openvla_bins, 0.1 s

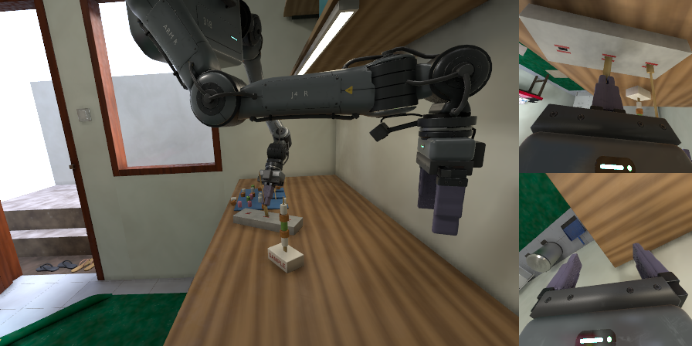R 286 64 384, 6 98 21, 40 -22 89, 94. L 25 110 899, -23 93 -28, 86 6 -50, 2. Base. Camera 394, -6 -98 -21

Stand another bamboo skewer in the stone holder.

128 128 128 128 128 128 255 128 129 128 126 128 128 1 128 128 128
